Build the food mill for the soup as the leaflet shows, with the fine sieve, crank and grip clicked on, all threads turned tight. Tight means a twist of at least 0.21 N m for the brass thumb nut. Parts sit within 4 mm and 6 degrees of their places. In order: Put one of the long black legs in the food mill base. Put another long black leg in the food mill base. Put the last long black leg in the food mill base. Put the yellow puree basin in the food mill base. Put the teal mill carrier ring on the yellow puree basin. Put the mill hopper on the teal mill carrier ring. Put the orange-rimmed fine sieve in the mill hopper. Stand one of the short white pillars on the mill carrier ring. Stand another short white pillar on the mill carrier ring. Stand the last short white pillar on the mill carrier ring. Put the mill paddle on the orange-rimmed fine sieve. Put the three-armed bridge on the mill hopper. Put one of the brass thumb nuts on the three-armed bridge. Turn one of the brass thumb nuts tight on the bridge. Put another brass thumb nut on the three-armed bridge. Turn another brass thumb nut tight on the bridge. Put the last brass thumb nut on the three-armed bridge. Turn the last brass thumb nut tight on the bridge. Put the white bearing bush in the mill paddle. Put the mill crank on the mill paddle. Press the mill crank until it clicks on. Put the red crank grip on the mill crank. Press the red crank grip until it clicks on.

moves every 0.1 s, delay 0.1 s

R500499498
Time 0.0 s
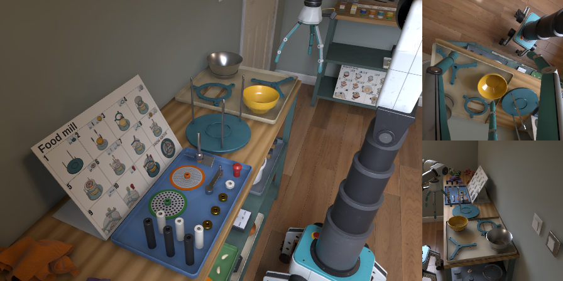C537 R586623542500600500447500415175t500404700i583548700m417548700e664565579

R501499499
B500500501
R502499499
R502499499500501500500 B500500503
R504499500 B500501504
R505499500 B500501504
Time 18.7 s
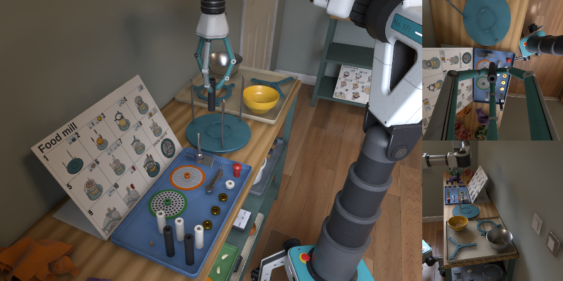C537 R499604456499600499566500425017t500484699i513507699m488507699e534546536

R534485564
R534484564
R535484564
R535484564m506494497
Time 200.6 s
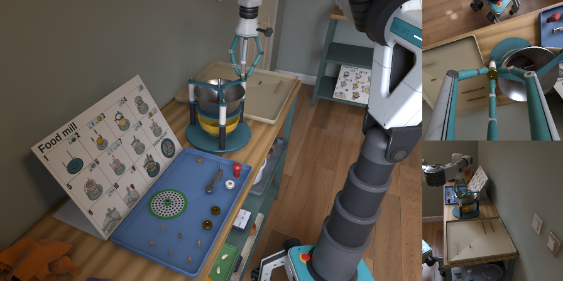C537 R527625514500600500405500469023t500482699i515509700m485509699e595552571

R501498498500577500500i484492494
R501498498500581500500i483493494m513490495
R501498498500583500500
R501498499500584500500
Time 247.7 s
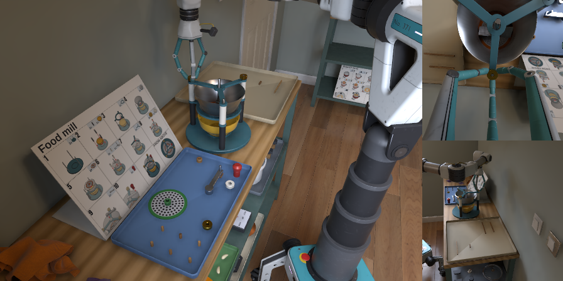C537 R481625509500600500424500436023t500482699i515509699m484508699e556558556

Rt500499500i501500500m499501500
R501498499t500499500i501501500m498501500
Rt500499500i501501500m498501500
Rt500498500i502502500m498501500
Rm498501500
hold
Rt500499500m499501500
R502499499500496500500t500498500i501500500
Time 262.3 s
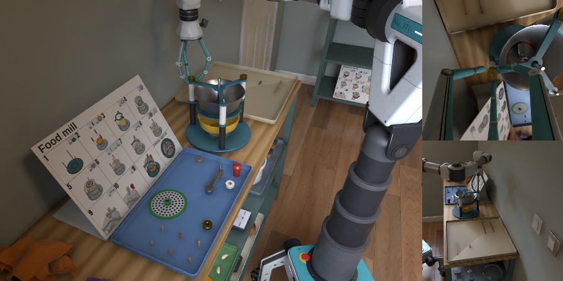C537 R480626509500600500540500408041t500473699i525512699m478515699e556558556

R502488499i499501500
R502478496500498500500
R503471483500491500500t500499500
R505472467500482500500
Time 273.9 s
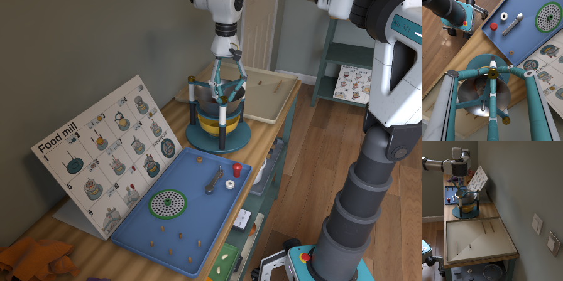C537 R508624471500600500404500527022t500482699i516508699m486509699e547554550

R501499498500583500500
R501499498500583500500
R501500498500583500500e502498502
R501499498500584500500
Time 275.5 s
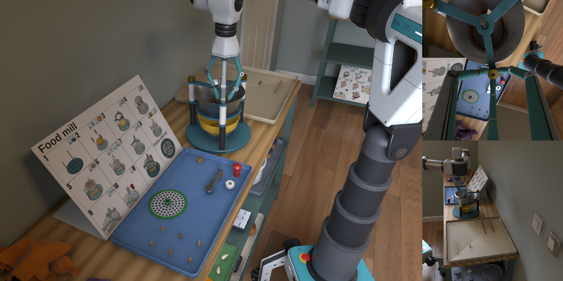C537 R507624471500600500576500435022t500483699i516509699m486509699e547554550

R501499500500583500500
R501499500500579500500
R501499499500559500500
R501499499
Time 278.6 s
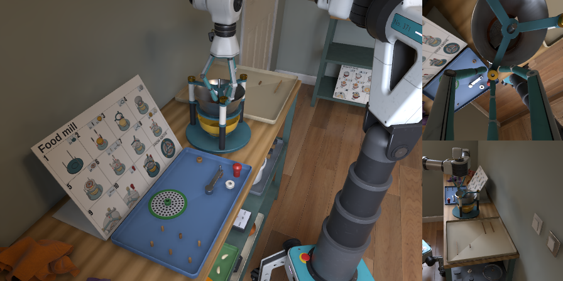C537 R507625471500600500600500505034t500477700i521512700m480512700e547554550

R501499499500417500500e503500503
R501499499500417500500
R501499499500417500500
R501499499500416500500
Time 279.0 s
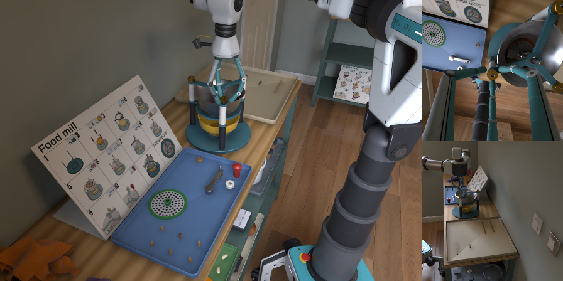C537 R507625471500600500558500581034t500477700i521512700m480512700e547554550

R501499499500416500500e503500503
R502499499500416500500
R502498498500417500500
R502498498500417500500
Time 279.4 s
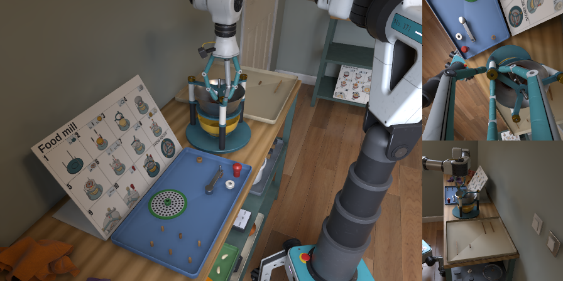C537 R507625471500600500473500596034t500477700i521512700m480512700e547554550

R501499499500417500500e503500503
R501499499500417500500
R501499499500417500500
R502499499500416500500t500503500i497498500m503498500
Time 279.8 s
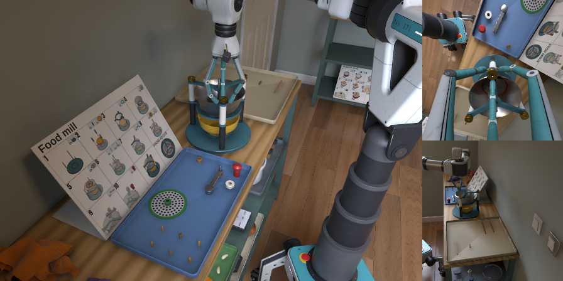C537 R507625471500600500408500539034t500477700i521512700m480512700e547554550

R502499499500416500500t500505500i495497500m505497500e503499503
R501499499500420500500t500505500i495497500
R501498498500442500500t500501500i498499500m501499500
R501498498500470500500t500506498i493496497m507496497
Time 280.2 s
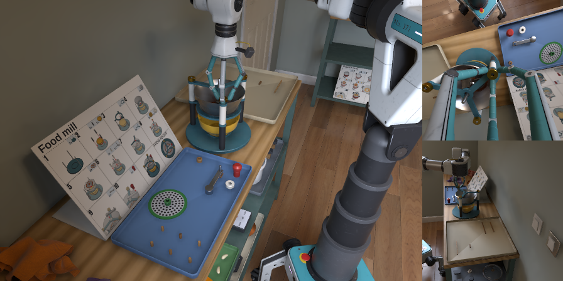C537 R508625471500600500412500453025t500481700i516509700m484509700e547554550

R501499498500510500500t500512496i485491494m516492494
R501499499500543500500t500512496m516491494
R501498499500567500500
R502498499500577500500e503500502
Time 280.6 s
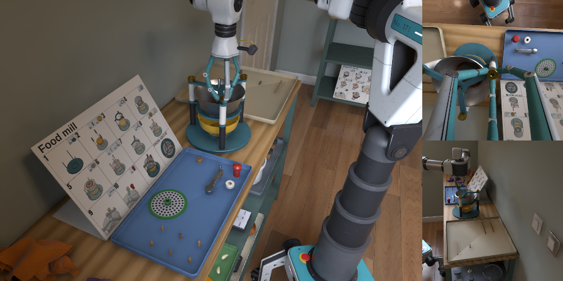C537 R507625471500600500417500445022t500483699i515509699m485509699e547554550

R502498498500581500500
R502498498500583500500m514491495
R501498498500584500500e503498503
R501498498500584500500t500512496i485491494m515490494
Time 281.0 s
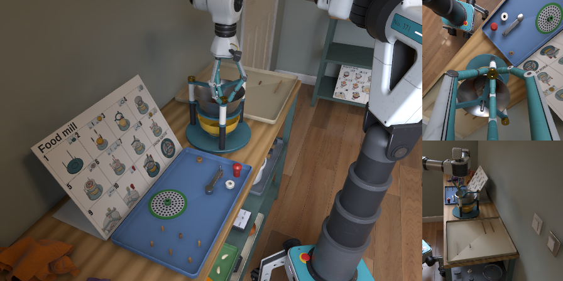C537 R508625471500600500403500525022t500483699i515509699m485509699e547554550

R501498498501583500500t500513496i484491494m516489493
R501498498501583500500t500514495i482489493m518487492
R501498498500583500500t500516495i480487492m521486491
R501498499500584500500e504499504
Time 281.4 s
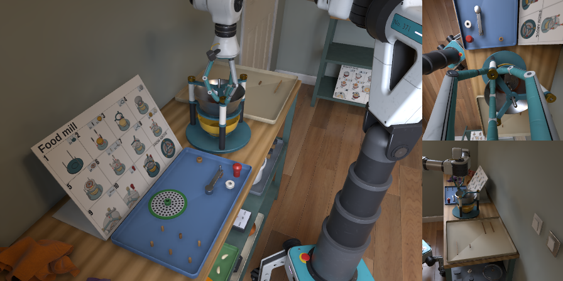C537 R508625471500600500459500591021t500483699i514509699m485509699e547554550

R501498499500584501500
R501498499500584500500
R501498498500584500500t500510497i488491495m513489494
R501498498500584500500t500511497i487490495m515488494e503498503
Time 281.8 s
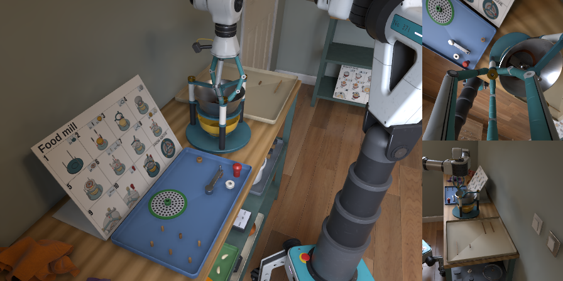C537 R508625471500600500546500589021t500483699i514509699m485509699e547554550

R501498498501583500500t500513496i484489494m517487493
R501498498501583500500t500515495i481488492m520486491
R501499499501583500500t500516494i480487491
R501499499500584500500
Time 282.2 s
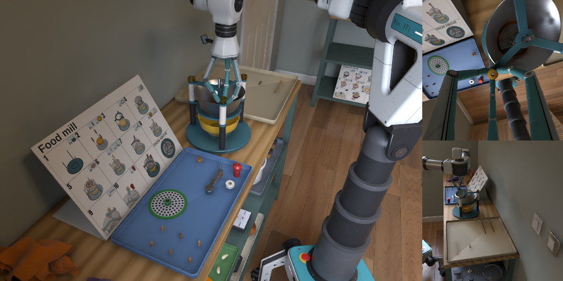C537 R508625471500600500598500519021t500483699i515509699m485508699e547553550

R501498499500584500500e504500504
R501498499500584500500
R501498499500584500500
R501498499500584500500e503498503
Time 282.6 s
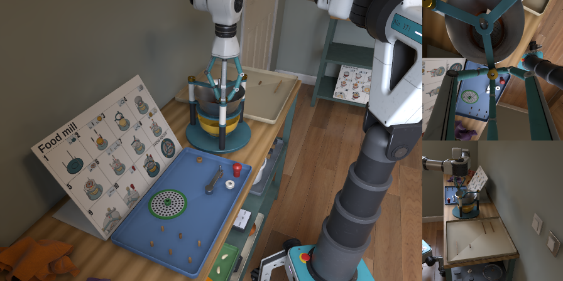C537 R508625471500600500576500435021t500483698i514509699m485508699e547554550

R501498499501583500500
R501498499501579500500
R501498499500558500500
R502498499500535500500
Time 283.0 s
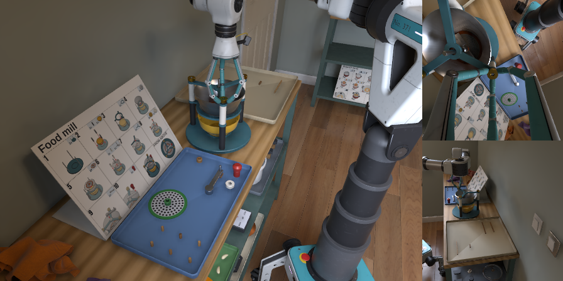C537 R507625471500600500498500400021t500483698i515509699m485508699e547553550

hold
hold
hold
hold
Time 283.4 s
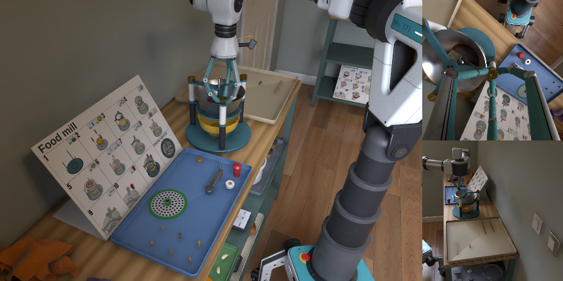C537 R507625471500600500468500405021t500483698i514509699m485508699e547554550

Rt500512496i485491494m515489494
Rt500504499i495497498m505496498
R501498499t500499500i501500500m499500500
Rt500499500i501500500m499501500
Rt500498500i502501500m499501500
Rt500498500i502501500m499501500
Rm498501500
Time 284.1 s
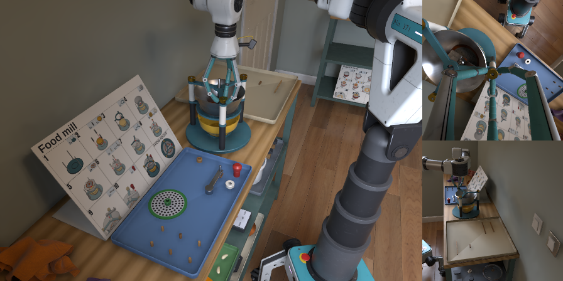C537 R507625471500600500468500405028t500479699i517510699m483510699e547554550

Rt500499500i502501500m498501500
R502499499500496500500t500499500i502501500m498501500
R502499499500477500500t500498500i502501500
R502499499500454500500m499501500
R501499499500436500500e503500503
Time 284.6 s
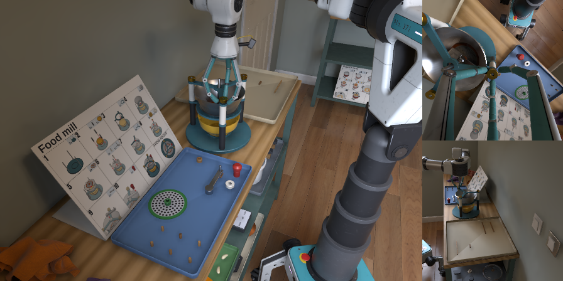C537 R508625471500600500479500402032t500478699i519512699m480511699e547554550

R501499499500428501500
R501499499500425501500t500500501
R501499499500423501500
R501499499500423500500e502499502
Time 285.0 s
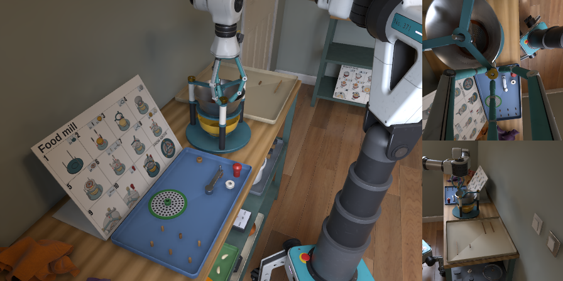C537 R508625471500600500552500414033t500477699i520512699m480512699e547554550

R501499499500422500500
R501499499500422500500
R501498499500422500500
R502498499500423500500
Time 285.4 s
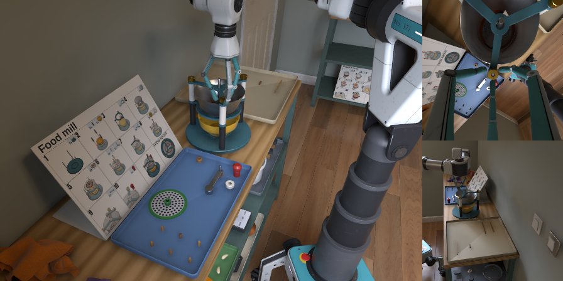C537 R507625471500600500598500481033t500477700i520512699m480512699e547554550

R502499499500423501500e503500502
R502499499500423501500
R501499499500422501500
R501499499500422500500
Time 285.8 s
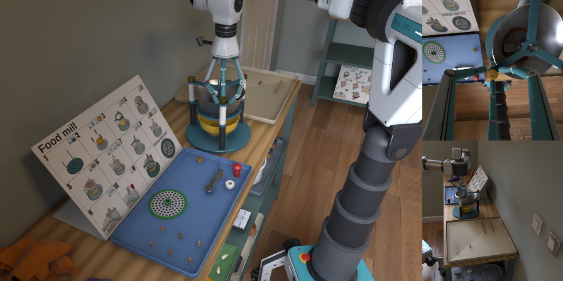C537 R508625471500600500580500560033t500477700i520512699m480512699e547554550

R501499499500422500500e502499502
R501499499500423500500
R501498499500423500500
R501498499500423500500
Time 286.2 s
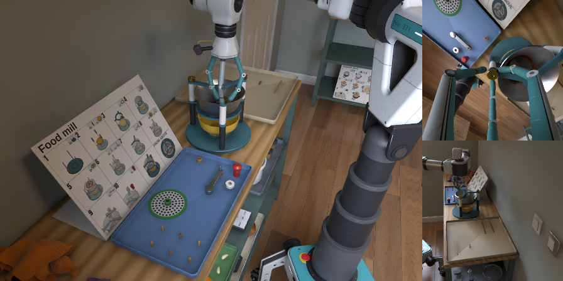C537 R507625471500600500509500600033t500477700i520512699m480512699e547554550

R501499499500422500500
R501499498500422500500e502499502
R502499498500422500500
R502499499500423500500
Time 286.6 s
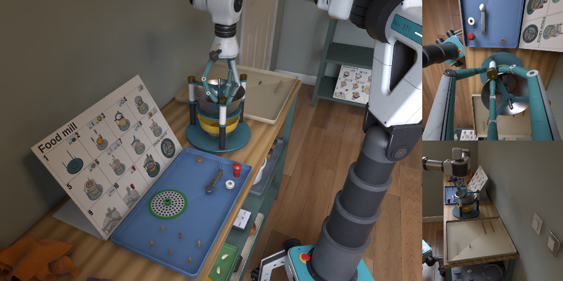C537 R507625471500600500432500574033t500477700i520512699m480512699e547554550

R502499499500423500500
R501499499500423500500
R501499499500422500500t500503500i498499500m502499500e503500503
R501499499500422500500t500506500i497498500m504498500
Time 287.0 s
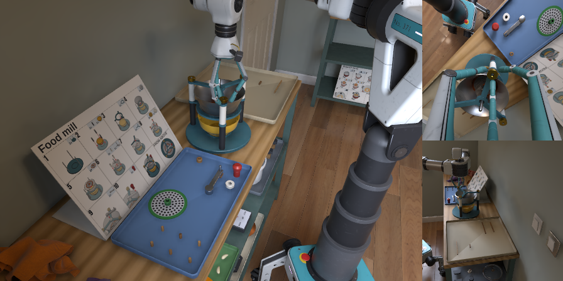C537 R508625471500600500400500500033t500477700i520512699m480512699e547554550

R501498499500426500500i497498500m504498500
R501498499500446500500t500504499i497498500m504498500
R501499499500472500500t500502499i500499500m500499500
R501499499500511500500t500508497i492495497m508495497
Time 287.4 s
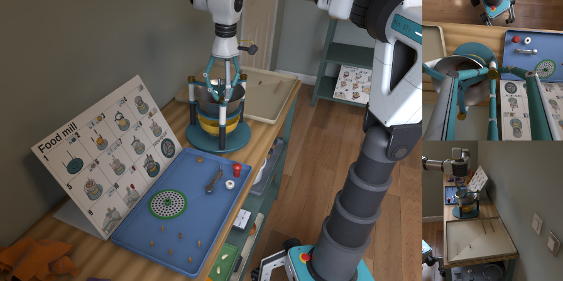C537 R508625471500600500425500434025t500482700i517510699m484509699e547554550

R501499499500544500500t500515495i484490493m517491493e502498501
R501499499500567500500t500519493i478488491m522488491
R501498498500577500500t500518494m520487492
R501498498500581500500i478491492
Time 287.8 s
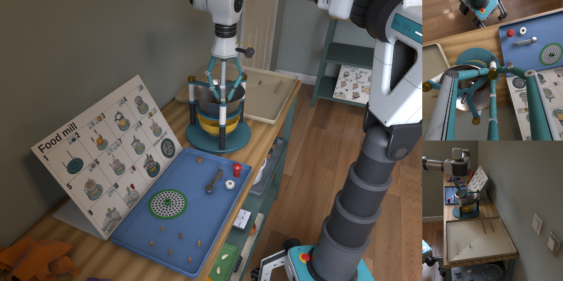C537 R508625471500600500404500471021t500484698i516507698m486510698e547554550

R500498499500583500500m519486492e503499503
R500498499500583500500
R501498499501584500500
R501498499501584500500
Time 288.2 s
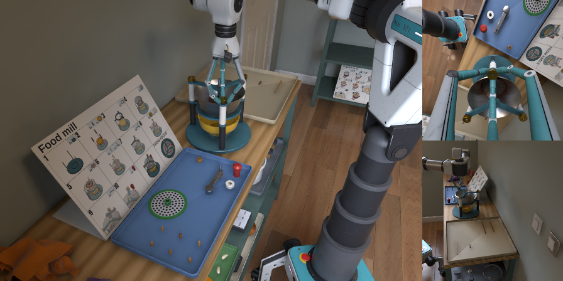C537 R508625471500600500417501555021t500484699i515508698m485509699e547554550

R501499499501584500500e502499502
R501499499500583501500
R501498499500583501500
R502498499500583500500t500516495i478492492m521486491
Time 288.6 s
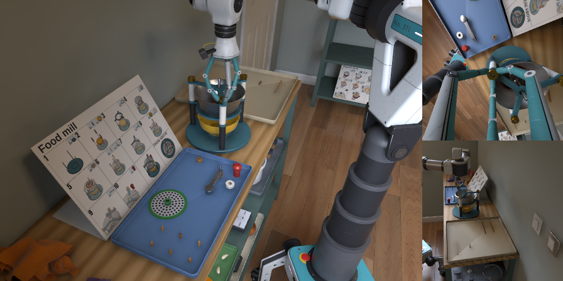C537 R507625471500600500491500600021t500484698i515508698m485509699e547554550

R502498499500584500500e503499503
R502499499500584500500
R502499499500584500500
R502498499500583500500
